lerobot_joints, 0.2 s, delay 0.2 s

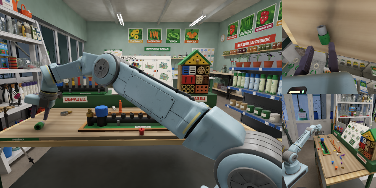R joints -5 60 16 41 -28 79 -155, 782 159 69, 19 20 -96, -53 -80 -28, 36. Torso joints 449. Base. Camera 42 324 288, 67 -72 -18, -73 -69 0
{"j1.pos": -5.0, "j2.pos": 60.2, "j3.pos": 16.0, "j4.pos": 40.5, "j5.pos": -27.5, "j6.pos": 78.8, "j7.pos": -155.3, "grip.pos": 50, "t1.pos": 448.6, "forward.pos": 0.0, "left.pos": 0.0, "turn_left.pos": 0.0}

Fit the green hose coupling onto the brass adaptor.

{"j1.pos": -4.9, "j2.pos": 60.6, "j3.pos": 16.1, "j4.pos": 40.5, "j5.pos": -27.4, "j6.pos": 78.4, "j7.pos": -155.2, "grip.pos": 50, "t1.pos": 448.5, "forward.pos": -0.1, "left.pos": 0.0, "turn_left.pos": 0.0}
